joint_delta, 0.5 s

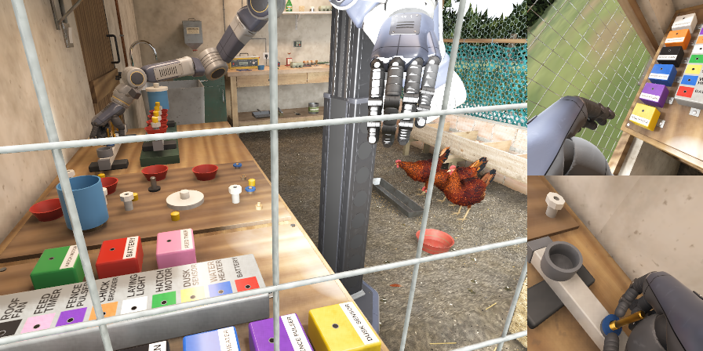R joints 51 51 -75 62 47 -46 3, 617 -319 901, 0 1 -100, 100 9 0, 11, tips 17 29 107, 18 64 108, 6 45 65, -10 42 58, -21 41 52. L joints 100 45 -48 109 38 -97 10, 322 552 1110, 0 0 -100, -77 -64 0, 96, tips 15 12 123, 21 -106 124, 4 -106 125, -13 -107 122, -28 -104 102. Torso joints 704. Base. Camera 672 876 1221, -43 -82 -38, -88 47 -2

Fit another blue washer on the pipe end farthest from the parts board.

R516540506561511437531510t499494500i499507500m500500506r500499504l500499503 L501499500500500500499500 B500500500
